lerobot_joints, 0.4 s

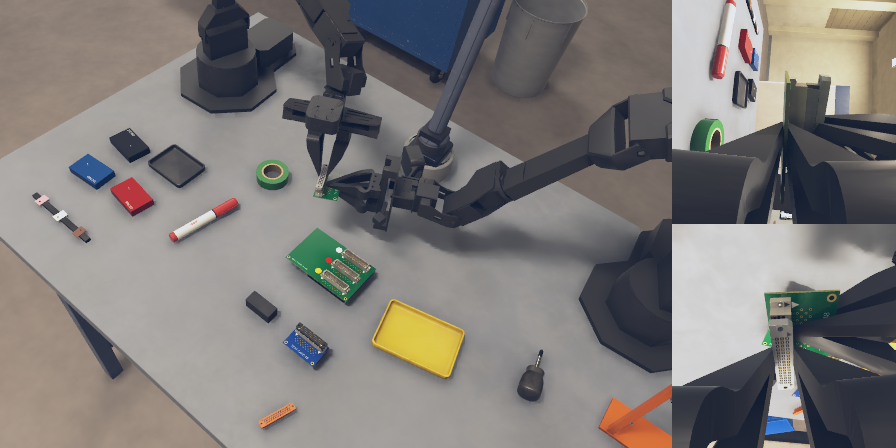R joints 72 5 102 -21 57 59, 253 -82 143, 38 16 -91, -38 93 1, 10. L joints 73 27 118 5 -53 -93, 244 -65 113, 37 -93 -4, 1 -4 100, 0. Camera 780 241 811, -54 -29 -79, -57 82 9
{"right_j1.pos": 71.8, "right_j2.pos": 5.5, "right_j3.pos": 102.5, "right_j4.pos": -21.3, "right_j5.pos": 57.3, "right_j6.pos": 59.1, "right_grip.pos": 15, "left_j1.pos": 72.6, "left_j2.pos": 27.4, "left_j3.pos": 117.7, "left_j4.pos": 5.4, "left_j5.pos": -52.9, "left_j6.pos": -93.2, "left_grip.pos": 1}

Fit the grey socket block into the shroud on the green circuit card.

{"right_j1.pos": 71.7, "right_j2.pos": 5.6, "right_j3.pos": 102.5, "right_j4.pos": -21.1, "right_j5.pos": 57.3, "right_j6.pos": 58.9, "right_grip.pos": 0, "left_j1.pos": 72.5, "left_j2.pos": 27.4, "left_j3.pos": 117.7, "left_j4.pos": 5.8, "left_j5.pos": -52.9, "left_j6.pos": -93.4, "left_grip.pos": 0}
